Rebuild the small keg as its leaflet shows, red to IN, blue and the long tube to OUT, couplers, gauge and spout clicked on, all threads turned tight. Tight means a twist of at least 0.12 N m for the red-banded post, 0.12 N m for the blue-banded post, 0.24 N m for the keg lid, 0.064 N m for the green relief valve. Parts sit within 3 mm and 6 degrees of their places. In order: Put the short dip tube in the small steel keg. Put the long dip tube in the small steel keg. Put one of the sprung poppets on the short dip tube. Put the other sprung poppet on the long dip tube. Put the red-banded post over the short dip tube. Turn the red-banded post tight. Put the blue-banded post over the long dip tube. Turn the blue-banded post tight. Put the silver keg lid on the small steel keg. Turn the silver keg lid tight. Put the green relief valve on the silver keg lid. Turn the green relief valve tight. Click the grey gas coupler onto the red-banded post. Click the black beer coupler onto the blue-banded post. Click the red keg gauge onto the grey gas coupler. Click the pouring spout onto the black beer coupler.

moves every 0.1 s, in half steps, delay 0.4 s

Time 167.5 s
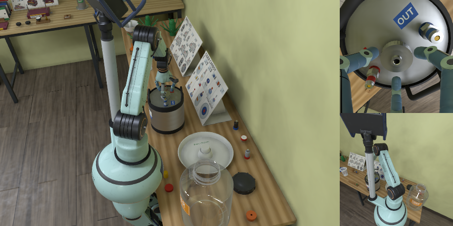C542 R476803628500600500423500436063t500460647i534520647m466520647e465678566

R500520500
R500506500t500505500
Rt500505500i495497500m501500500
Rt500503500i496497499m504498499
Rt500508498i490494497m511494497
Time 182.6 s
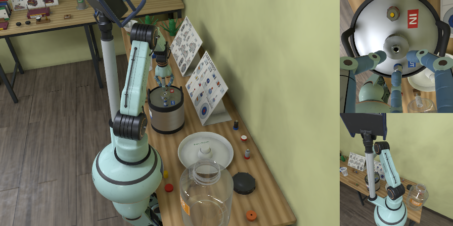C542 R476792627500600500586500449036t500474646i522513646m478513646e464673561

Rt500498501i502502501m498501501
Rt500499501i502501501m498501501 B500504500
B499510500
B499516500
B499522500
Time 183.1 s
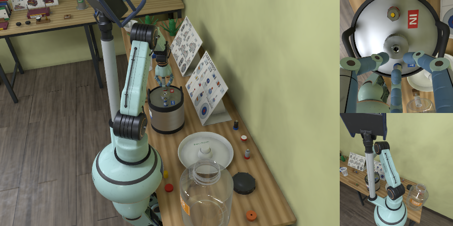C542 R476792627500600500586500448025t500478645i518510645m483510645e464673561

B498528500
B498531500
B498533500
B498534500
B498534500
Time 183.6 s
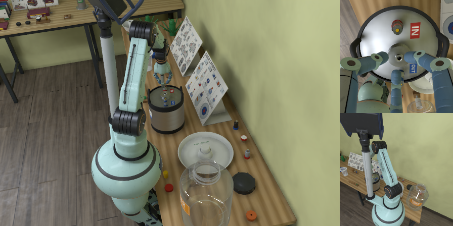C542 R473792638500600500586500448030t500477646i520511646m480511646e461673570

B498531500
B498527500
B498523500
B499517500
B500510500
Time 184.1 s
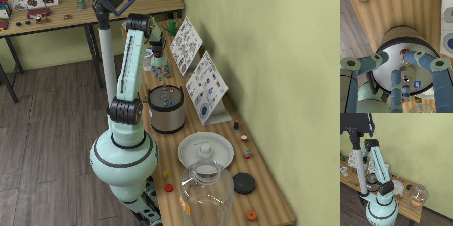C542 R468792656500600500586500448030t500477646i520511646m480511646e456673588

hold
hold
hold
hold
hold
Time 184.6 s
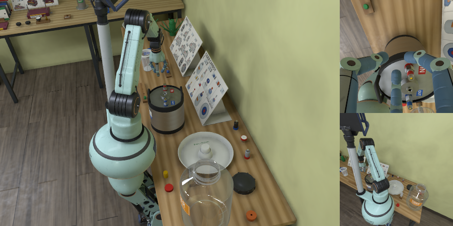C542 R466792662500600500586500448030t500477646i520511646m480511646e454673595

hold
hold
R487508510500490500500
R472522522500476500500
R463542527500454500500
